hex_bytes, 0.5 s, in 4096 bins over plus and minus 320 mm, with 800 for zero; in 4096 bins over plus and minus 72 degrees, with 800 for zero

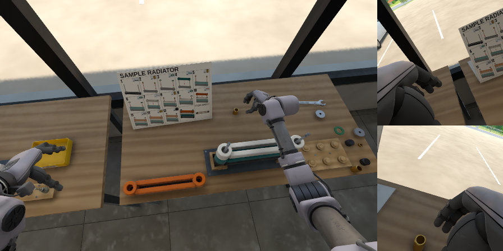R 282 750 466, -32 95 3, 5 -1 100, 40, tips 15 19 124, 23 74 125, 5 74 125, -11 40 67, -27 38 60. L -383 538 123, 19 98 6, 30 0 -95, 96, tips 15 12 123, 26 -105 124, 5 -106 125, -16 -106 122, -40 -102 103. Base. Head -17 64. Camera 874, 0 90 44, 100 0 0

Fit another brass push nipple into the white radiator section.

8578158E77E887E878963800800800800800800800800800800800800800800800800800800800800800000800800800800800800800800800800800800800800800800800800800800
